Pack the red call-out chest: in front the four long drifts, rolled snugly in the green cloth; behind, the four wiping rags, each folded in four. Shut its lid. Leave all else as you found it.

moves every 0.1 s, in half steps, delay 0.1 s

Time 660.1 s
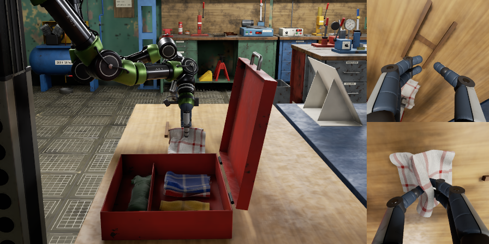C516 R500620639500600500498500600000t500489646i512506647m488505647e430552606 L497604702500600500588500547022t500520645i512481647m488481646e397568686

hold
hold
R498498499
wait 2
R497482495499498498500
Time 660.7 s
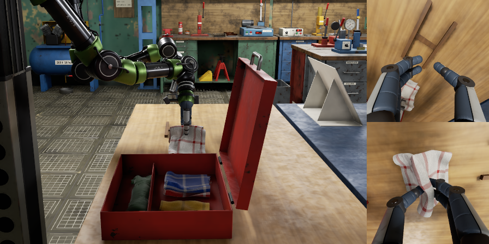C516 R500618639500600500497500600000t500489646i512506647m488505647e430552606 L497604702500600500588500547022t500520645i512481647m488481646e397568686

R497466489500494494500
R497444481499490489500
R498430470500486485500
R503422457500486485500
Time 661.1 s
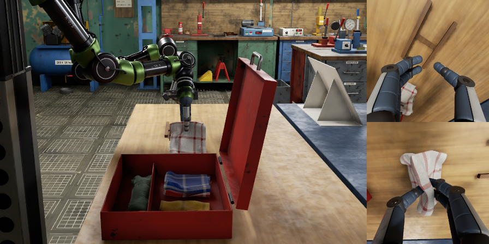C516 R500613637504600500494501600000t500489646i512506647m488505647e428554604 L497604702500600500588500547022t500520645i512481647m488481646e397568686

R511420445499488487500
R516426434499490489500
R518432426498492491500
R511444422500494494500
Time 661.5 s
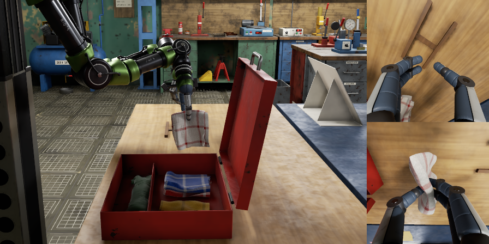C516 R502601629511599500487501599000t500489645i512506647m488505647e423558599 L497603702500600500588500547022t500520645i512481647m488481646e397568686

R503454420499496496500
R494460415
R489466412
R487470411
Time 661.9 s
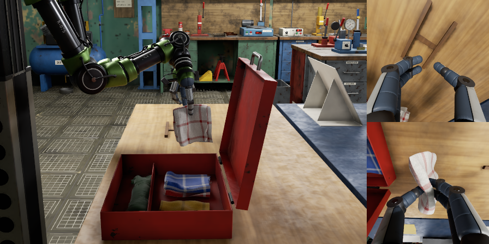C516 R503593616513599500485502599000t500489645i512506647m488505647e421560594 L497604702500600500588500547022t500520645i512481647m488481646e397568686

R485474409499502502500
R485476405
R485478403499502504500
R484482400
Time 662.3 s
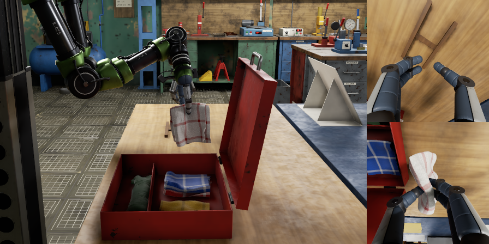C516 R501589601512599500486501599000t500489645i512506647m488505647e417563588 L497603701500600500588500547022t500520645i512481647m488481646e397568686

R484484400499502502500
R483488402499502502500
R485490403499504504500
R488494406499504504500
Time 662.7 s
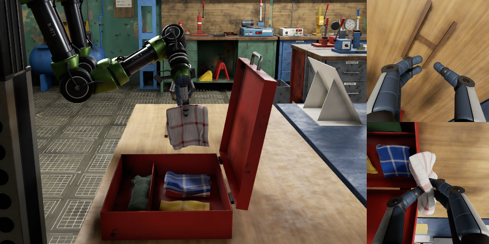C516 R499587585511599500487501599000t500489645i512506647m488505647e414564582 L497603701500600500588500547022t500520645i512481647m488481646e397568686

R491494404498506506500
R493496405498506506500
R497494404498508506500
R499496404501508504500
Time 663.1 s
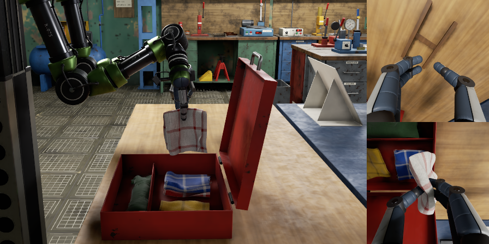C516 R498586570508600500489501599000t500489645i512506647m488505647e413565578 L497603701500600500588500547022t500520645i512481647m488481646e397568686

R502496403501508504500
R502496403500508506500
R502496403498506506500
R503496404498506506500
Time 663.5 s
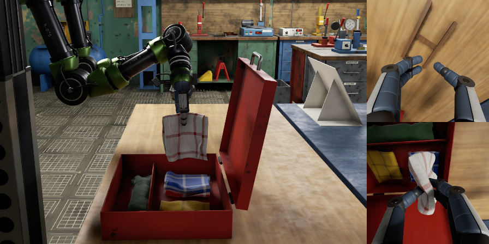C516 R498585554504600500494500600000t500489645i512506647m488505647e415564574 L497603701500600500588500547022t500520645i512481647m488481646e397568686

R503498404498506506500
R503498404498508506500
R502498403
R499498404499504502500
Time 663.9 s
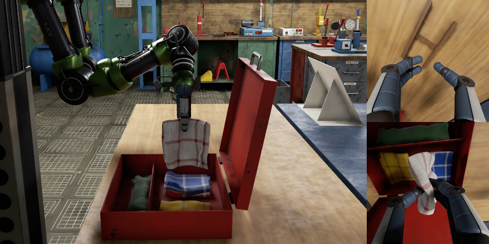C516 R499585539501600500497500600000t500489645i512506647m488505647e419563570 L497603701500600500588500547022t500520645i512481647m488481646e397568686

R499498404
R499498404
R499498404
R497500404
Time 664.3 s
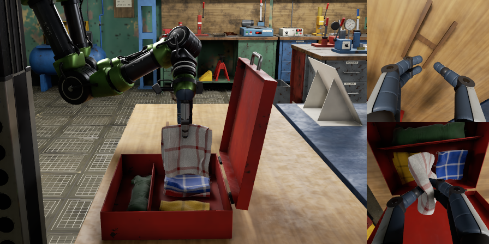C516 R499585523500600500499500600000t500489645i512506647m488505647e421562565 L497603701500600500588500547022t500520645i512481647m488481646e397568686

R499500404
R499500404
R499500404
R499500404
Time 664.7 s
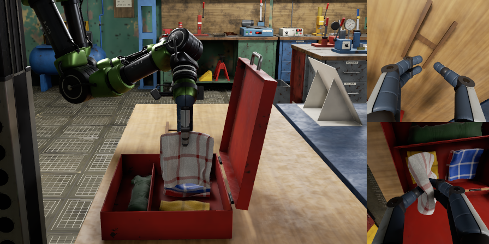C516 R499586508500600500499500600000t500489645i512506647m488505647e424560559 L497603701500600500588500547022t500520645i512481647m488481646e397568686

R497502404
R499502404
R499504406
R499506406
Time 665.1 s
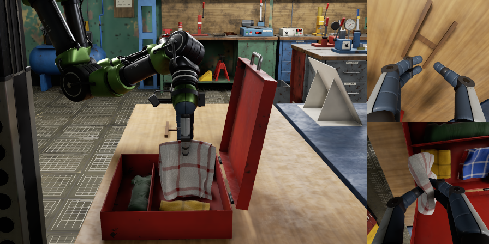C516 R500586492500600500498500600000t500489645i512506647m488505647e427557552 L497603701500600500588500547022t500520645i512481647m488481646e397568686

R499510406
R498514408
R498516410
R498514423
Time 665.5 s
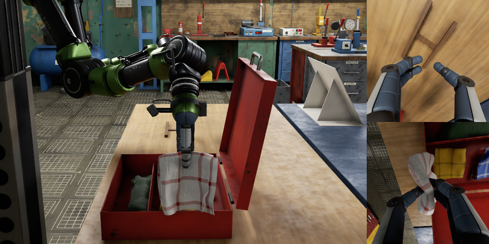C516 R500588477500600500498500600000t500489645i512506647m488505647e430552544 L497603701500600500588500547022t500520645i512481647m488481646e397568686

R498512439
R497506464
R498502483
hold
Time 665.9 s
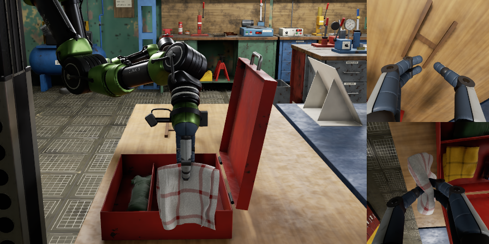C516 R500591467500600500499500600000t500489645i512506647m488505647e432549538 L497603701500600500588500547022t500520645i512481647m488481646e397568686

hold
hold
hold
hold
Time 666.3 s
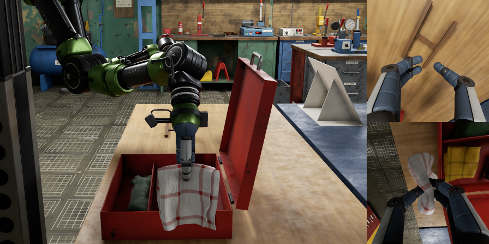C516 R500591467500600500498500600000t500489645i512506647m488505647e432548538 L497603701500600500588500547022t500520645i512481647m488481646e397568686

R497496503
R496496505
hold
hold
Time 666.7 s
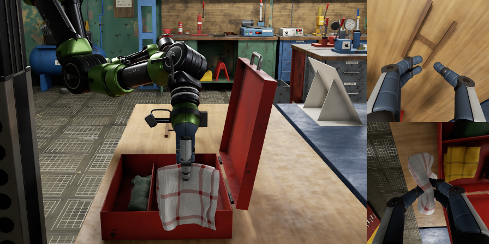C516 R500591467500600500499500600000t500489645i512506647m488505647e432548538 L497603701500600500588500547022t500520645i512481647m488481646e397568686

hold
hold
hold
hold
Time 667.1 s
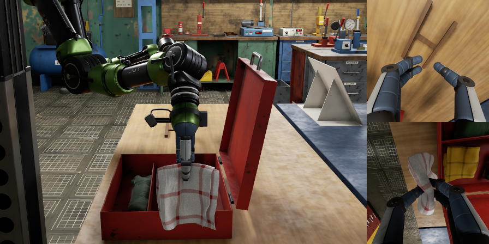C516 R500591467500600500499500600000t500489645i512506647m488505647e432549538 L497603701500600500588500547022t500520645i512481647m488481646e397568686

hold
hold
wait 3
R498506499
R499516498
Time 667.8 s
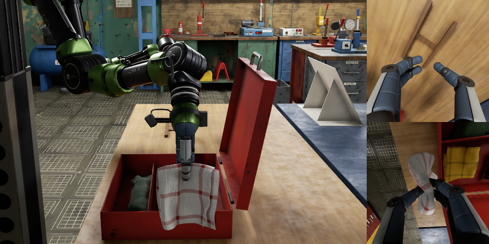C516 R500591467500600500499500600000t500489645i512506647m488505647e432549538 L497603701500600500588500547022t500520645i512481647m488481646e397568686

R497528497
R498534499
R496536505498502499500
R498534514496502501500
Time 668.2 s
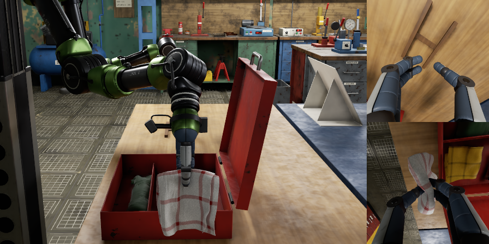C516 R500594466500600500498500600000t500489645i512506647m488505647e432549538 L497603701500600500588500547022t500520645i512481647m488481646e397568686

R497530526494500500500
R498526537
R498524547494500498500
R498522553494500498500
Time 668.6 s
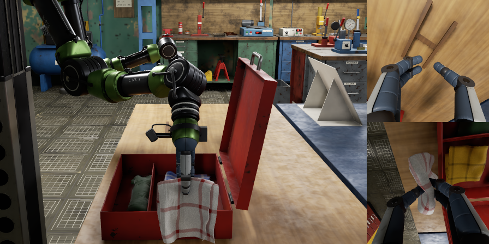C516 R500600469500600498499502600000t500489645i512506647m488505647e431551541 L497603701500600500588500547022t500520645i512481647m488481646e397568686

R496520553494500500500
R497518551494500500500
R497516549494500500500
R497514549494500500500
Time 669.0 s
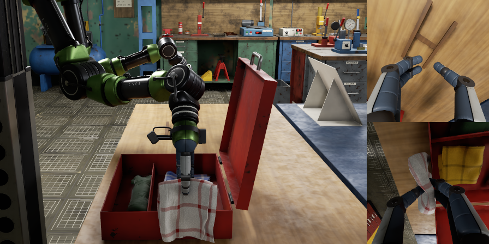C516 R499604477500600494499506600000t500489645i512506647m488505647e428555547 L497603701500600500588500547022t500520645i512481647m488481646e397568686

R497512549494500500500
R497510549494500500500
R497512549494500500500
R498514547492500500500
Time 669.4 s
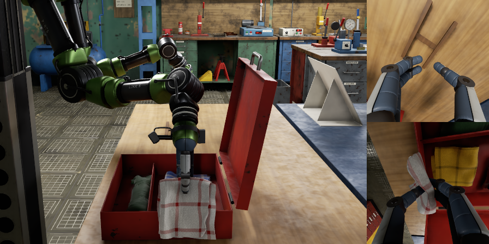C516 R499606485500600491499509600000t500489645i512506647m488505647e425558552 L497603701500600500588500547022t500520645i512481647m488481646e397568686

R498518547492500500500
R498520545492500500500
R499524543492500498500
R497526543492500500500
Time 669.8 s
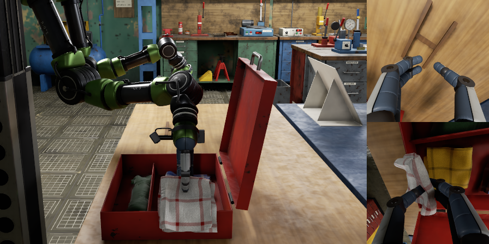C516 R499609492500599486499514599000t500489645i512506647m488505647e422560556 L497603701500600500588500547022t500520645i512481647m488481646e397568686

R497528541492500500500
R498530539492500500500
R498532537
R498534537494500500500
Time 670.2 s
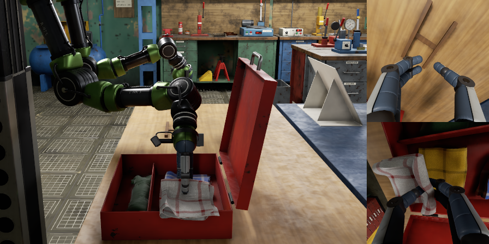C516 R499614498500598482499518598000t500489645i512506647m488505647e420562560 L497603701500600500588500547022t500520645i512481647m488481646e397568686

R497534534494500500500
R497534534492500500500
R497534534492500498500
R497534534494500498500
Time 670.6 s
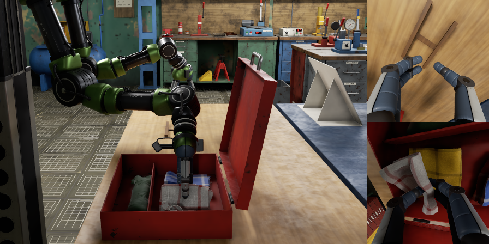C516 R499619504500598478499522598000t500489645i512506647m488505647e418563563 L497603701500600500588500547022t500520645i512481647m488481646e397568686

R496532536496500499500
R498530537496500501500
R499524533
R499518525
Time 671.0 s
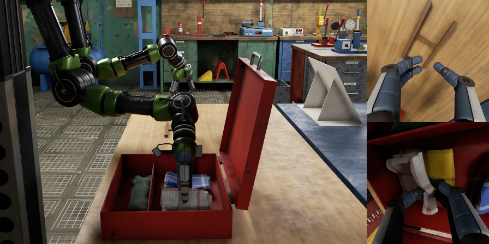C516 R499625509500597475499525597000t500489645i512506647m488505647e417563565 L497603701500600500588500547022t500520645i512481647m488481646e397568686

R498512516
hold
hold
hold
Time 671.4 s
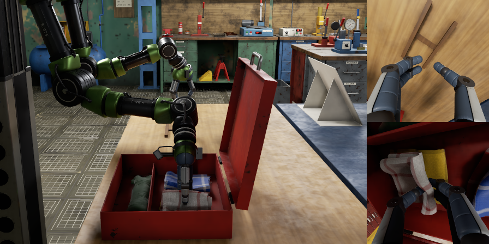C516 R499628513500597474499526597000t500489645i512506647m488505647e417563566 L497603701500600500588500547022t500520645i512481647m488481646e397568686

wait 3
R498498499
hold
hold
R499498502494500498500
R499498504490500499500
R498500506484500500500
R497502510479500501500
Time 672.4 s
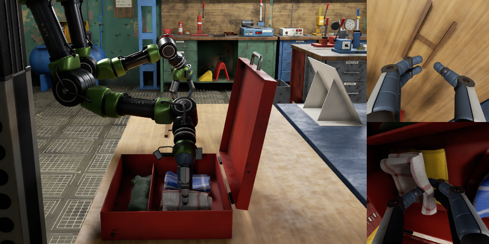C516 R499628513500596472499528596000t500489645i512506647m488505647e416564567 L497603701500600500588500547022t500520645i512481647m488481646e397568686

R497504510475500499500
R499502510473500499500
R499502510478500498500
R498500508482500499500
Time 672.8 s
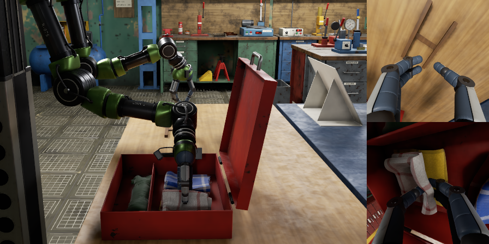C516 R499628514500592460499540592000t500489645i512506647m488505647e416564568 L497603701500600500588500547022t500520645i512481647m488481646e397568686

hold
R498500501494500500500
hold
hold
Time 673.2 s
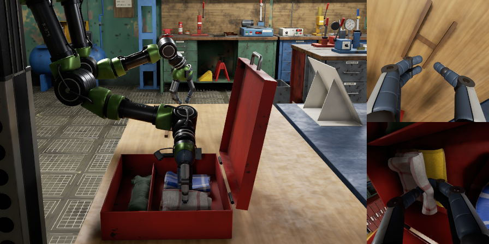C516 R499628514500588453499547588000t500489645i512506647m488505647e417564569 L497603701500600500588500547022t500520645i512481647m488481646e397568686

hold
Rt500517492i500487494
Rt500511495i500493496m500493496
Rt500500498i500504498m500505498
Rt500492500i500512500m500513500
Rt500490501i500513501m500514500
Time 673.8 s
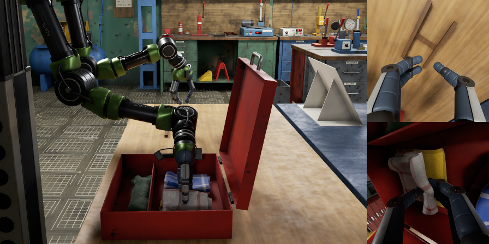C516 R499628514500588453499547588001t500489645i512507646m488506647e417564570 L497603701500600500588500547022t500520645i512481647m488481646e397568686

Rt500491501i500511501
Rt500496500i500505500m500505500
Rt500499500i500501500m500501500
hold
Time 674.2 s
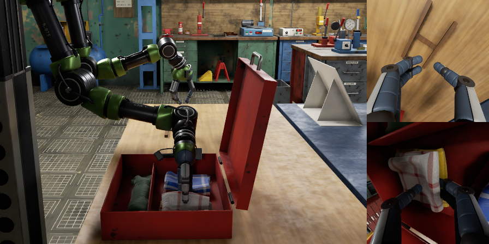C516 R499628514500588453499547588022t500479645i512519647m488519647e417564570 L497603701500600500588500547022t500520645i512481647m488481646e397568686

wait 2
R498498501
R497498503
R496498505502500501500
R497496510504500499500
R498496514508500500500
R499494518511500499500
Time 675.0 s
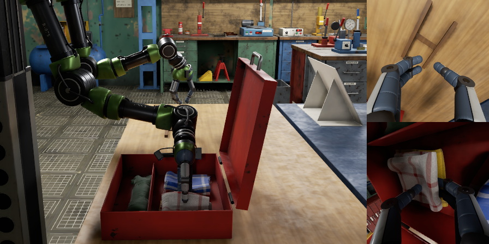C516 R499628515500589454499546589023t500479645i512519647m488519647e416564570 L497603701500600500588500547022t500520645i512481647m488481646e397568686

R499494520515500500500
R498494522521500499500
R498494524525500501500
R498494524529500500500
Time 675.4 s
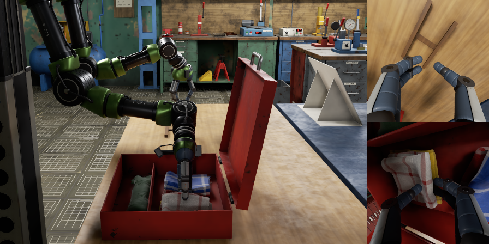C516 R499628519501592462499538592023t500479645i512519647m488519647e415564570 L497603701500600500588500547022t500520645i512481647m488481646e397568686

R498496524529500502500
R498496524527500501500
R498498524525500501500
R499496520523500500500
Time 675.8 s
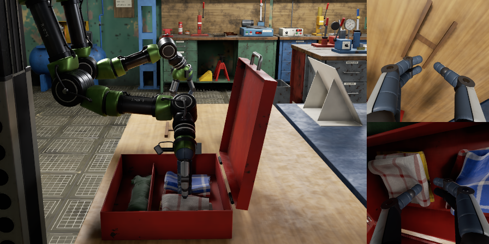C516 R499628523500597477499523597022t500479645i512519647m488519647e415564569 L497603701500600500588500547022t500520645i512481647m488481646e397568686

R498498514517500498500
R498498508511500499500
hold
hold
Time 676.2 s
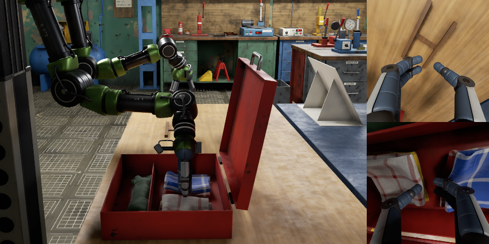C516 R499627526500599486499514599022t500479645i512519647m488519647e415564569 L497603701500600500588500547022t500520645i512481647m488481646e397568686

hold
R501494498502500501500
R504490495506500500500
R508486492510500501500
R511486489515500500500
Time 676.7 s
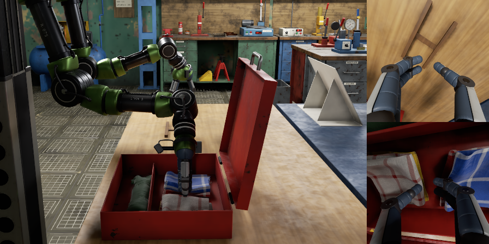C516 R499627525500599487499513599022t500479645i512519647m488519647e415564568 L497603701500600500588500547022t500520645i512481647m488481646e397568686

R514490487518500501500
R514494485523500500500
R514500485525500501500
R512506485525500501500
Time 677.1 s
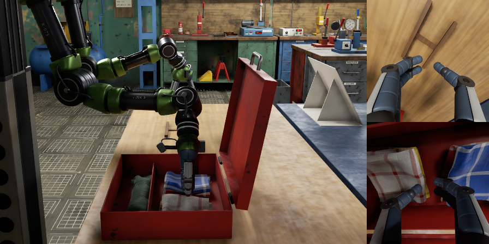C516 R502625524500600496499504600022t500479645i512519647m488519647e418563566 L497603701500600500588500547022t500520645i512481647m488481646e397568686

R507514489519500499500
R504516493511500499500
R500520500
R500520500
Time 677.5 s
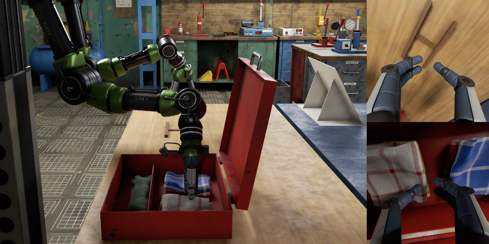C516 R503627522500600508499492600022t500479645i512519647m488519647e422561563 L497603701500600500588500547022t500520645i512481647m488481646e397568686

R498520501
R498516499
hold
hold
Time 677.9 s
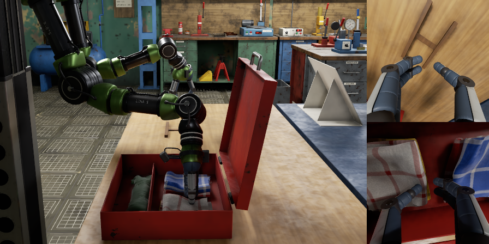C516 R504631522500600508499492600022t500479645i512519647m488519647e422561562 L497603701500600500588500547022t500520645i512481647m488481646e397568686

hold
R498500501
hold
Rt500501500
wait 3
R498492501
R498484501
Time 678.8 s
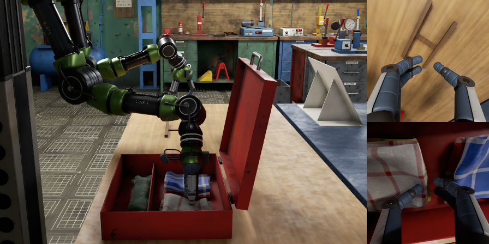C516 R504631522500600508499492600022t500480645i512519647m488519647e422561562 L497603701500600500588500547022t500520645i512481647m488481646e397568686

R498474499
R498468499t500499500
R495468496
R493472494
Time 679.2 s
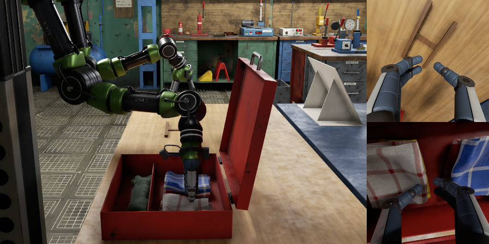C516 R504628522500600508499492600022t500480645i512519647m488519647e422561563 L497603701500600500588500547022t500520645i512481647m488481646e397568686

R489476487
R485480479
R481482472
R478484467
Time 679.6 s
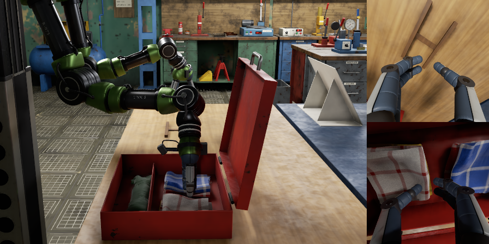C516 R502624519500600508499492600022t500480645i512519647m488519647e421562562 L497603701500600500588500547022t500520645i512481647m488481646e397568686

R475488464
R475490464
R474494466
R474496466
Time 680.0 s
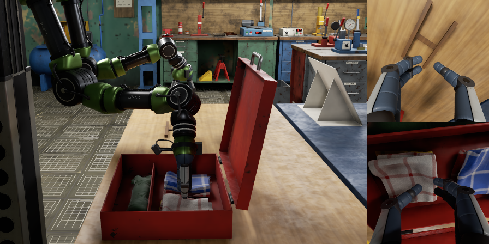C516 R498622514500600508499492600022t500480645i512519647m488519647e419562561 L497603701500600500588500547022t500520645i512481647m488481646e397568686

R474498466
R473498464
R473500464500500500500
R471502463
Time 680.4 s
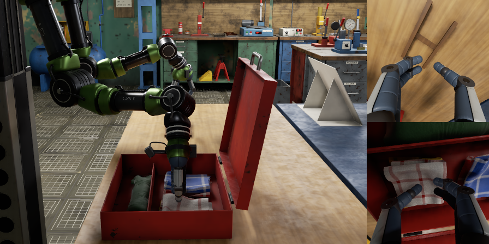C516 R495622508500600508499492600022t500480645i512519647m488519647e417563560 L497603701500600500588500547022t500520645i512481647m488481646e397568686

R472504467
R473504470
R479506478
R484506483
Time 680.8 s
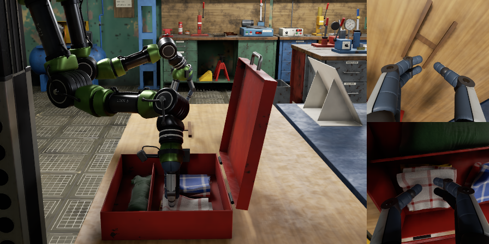C516 R490623503500600509499491600022t500480645i512519647m488519647e415563558 L497603701500600500588500547022t500520645i512481647m488481646e397568686

R489512489
R491518494
R495528496
R497534497
